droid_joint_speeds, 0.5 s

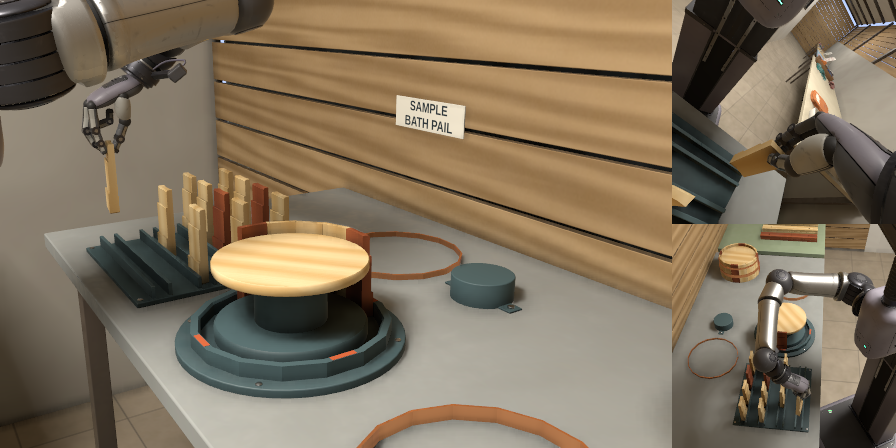R joints 104 22 73 90 -35 -74 -90, 388 66 177, -5 4 -100, -81 59 6, 4, tips 12 30 104, 20 46 106, 5 46 106, -8 34 48. Torso joints 779. Base. Camera -395 -772 380, 84 46 -29, 48 -88 0

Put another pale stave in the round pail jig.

[0.41, 0.92, -0.15, 0.77, -0.02, 0.18, 0.46, 1.00, 0.000, 0.000, 0.000, 0.000, 0.000, 0.000, 0.000, 0.000, 0.000, -0.002, 0.004, -0.003, 0.000, 0.000, 0.000, 0.000]
